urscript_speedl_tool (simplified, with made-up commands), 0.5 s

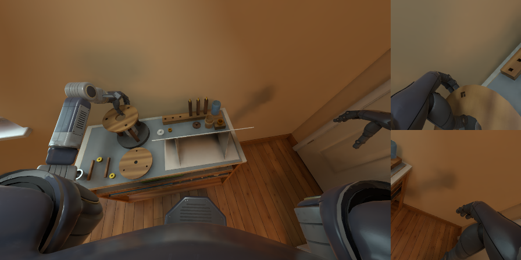R 583 422 269, 0 100 0, 3 0 100, 96, tips 15 -12 123, 21 106 124, 4 106 125, -13 107 122, -28 104 102. L -384 521 484, 0 100 0, -7 0 -100, 56, tips 15 -11 124, 24 -82 125, 7 -82 125, -10 -42 56, -22 -42 51. Base. Head 2 57. Camera 723, 0 84 55, 100 0 0

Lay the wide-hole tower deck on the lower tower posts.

right: speedl(in_tool([0.000, 0.000, 0.000, 0.00, 0.00, 0.00]), a=5)
right: rq_move(0)
right: set_thumb([0.000, 0.000, 0.000])
right: set_index([0.000, 0.000, 0.000])
right: set_middle([0.000, 0.000, 0.000])
right: set_ring([0.000, 0.000, 0.000])
right: set_little([0.000, 0.000, 0.000])
left: speedl(in_tool([-0.001, -0.001, 0.019, -0.01, 0.00, -0.01]), a=5)
left: rq_move(147)
left: set_thumb([0.000, 0.000, 0.000])
left: set_index([0.000, 0.000, 0.000])
left: set_middle([0.000, 0.000, 0.000])
left: set_ring([0.000, 0.000, 0.000])
left: set_little([0.000, 0.000, 0.000])
set_base([0.000, 0.000, 0.000])
set_head([0.00, 0.00])
